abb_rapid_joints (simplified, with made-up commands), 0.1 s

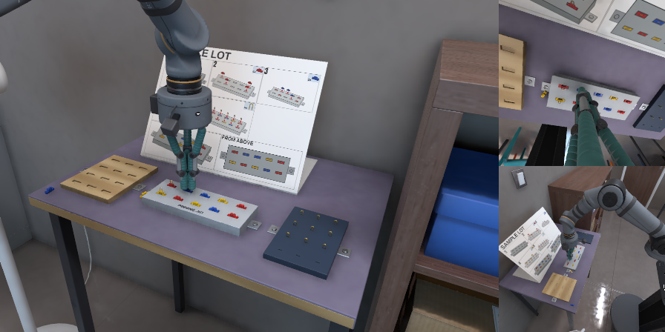R joints 8 -7 55 84 -12 48 -74, 650 -32 40, 0 0 -100, 86 -50 0, 2. Torso joints 773. Base. Camera 84 -426 441, 81 36 -46, 43 -90 4
MoveAbsJ [8.5,-7.3,54.6,84.3,-12.4,47.8,-73.6], v10, fine, tool0;
g_MoveTo 2.3;
Set_torso [773.0];
Set_base [0.0,0.0,0.0];

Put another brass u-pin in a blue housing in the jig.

g_MoveTo 0.0;
